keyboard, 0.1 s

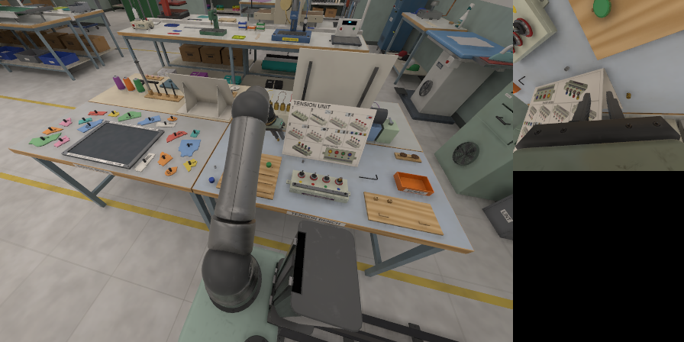R 126 611 754, 47 88 9, -76 35 55, 29. Base. Camera 736, 0 77 64, 100 0 0

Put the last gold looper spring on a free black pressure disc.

> a7 f4 w16 i3 e3
